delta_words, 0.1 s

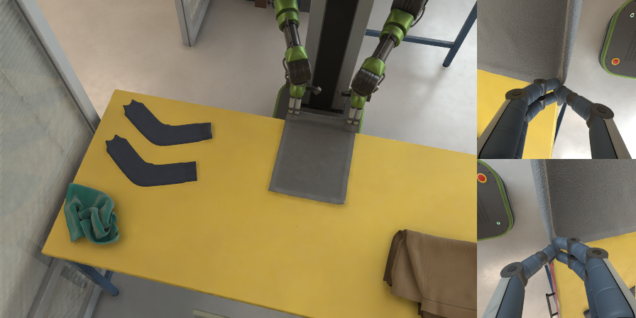R 167 1469 998, -7 95 -30, -23 -31 -92, 0, tips 0 -7 145, 12 5 146, -12 5 146. L 382 1468 947, -7 95 -30, 22 31 93, 0, tips 0 8 144, 12 -4 146, -12 -5 146. Base. Camera 2328, -3 88 47, 100 3 0

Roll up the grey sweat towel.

R left 4 down 2 near 13 tipaway 6 tipright 1t500531478i500474485m500475484 L left 3 down 2 near 13 tipaway 6 tipright 1t500469479i500525485m500524486 B500500500
